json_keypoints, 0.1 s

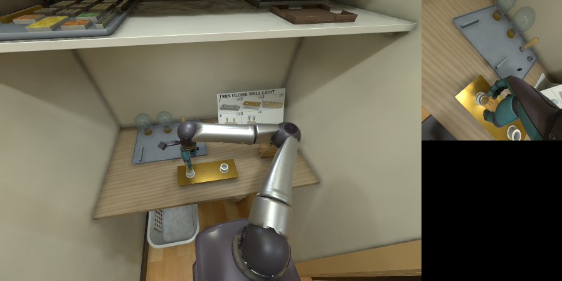R 447 183 964, -40 -9 -91, 89 21 -41, 31, tips 15 25 124, 24 71 125, 7 72 125, -10 40 62, -21 39 56. Base. Camera 20 142 1612, 65 -10 -75, -15 -99 0
{"arm": {"points": [494.7, 193.7, 1073.6, 423.9, 177.6, 974.7, 469.3, 188.2, 953.7], "thumb": [14.9, 25.1, 124.2], "index": [24.2, 70.7, 125.5], "middle": [6.7, 71.7, 125.3], "ring": [-9.6, 40.2, 62.5], "little": [-21.0, 39.4, 56.2]}, "base": [0.0, 0.0, 0.000]}

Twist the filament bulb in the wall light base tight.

{"arm": {"points": [491.4, 159.7, 1072.8, 432.9, 189.3, 970.8, 461.7, 174.9, 956.2], "thumb": [15.8, 32.5, 122.6], "index": [23.7, 67.1, 124.8], "middle": [5.7, 65.8, 123.1], "ring": [-9.6, 40.2, 60.2], "little": [-20.6, 40.0, 54.1]}, "base": [0.0, -0.1, 0.000]}
